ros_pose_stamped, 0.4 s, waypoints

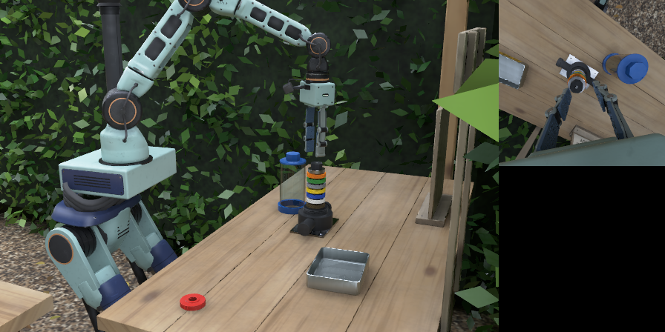R 526 197 996, -1 -1 -100, -67 74 0, 52. Base. Camera 877 -1241 1344, -34 90 -26, 93 35 -1
pose: {position: {x: 0.5256, y: 0.1967, z: 0.9955}, orientation: {x: 0.361, y: -0.932, z: 0.000, w: 0.007}}
gripper: {position: 0.0516}
base: {forward: 0.0000, left: 0.0000, turn_left: 0.000}

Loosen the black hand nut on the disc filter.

pose: {position: {x: 0.5349, y: 0.1858, z: 0.9654}, orientation: {x: 0.153, y: -0.988, z: 0.004, w: 0.003}}
